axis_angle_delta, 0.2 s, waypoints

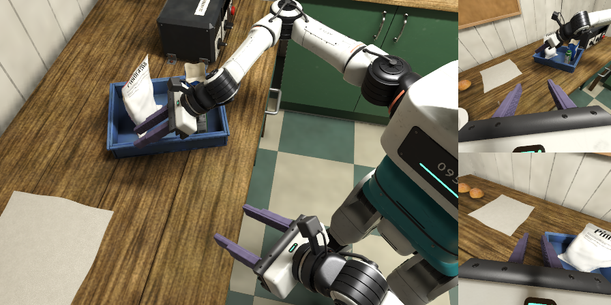R 563 -520 1054, 73 -35 -59, -43 -90 0, 34. L 515 -155 1141, 22 -83 -51, -97 -25 0, 70. Camera 676 70 1786, -31 -48 -82, -84 55 0

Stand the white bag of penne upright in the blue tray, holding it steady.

right position: 0.3 0.8 0.6; rotation: 0.58 0.38 0.72 0.6
left position: 0.0 0.0 0.0; rotation: -0.96 -0.16 -0.21 0.5
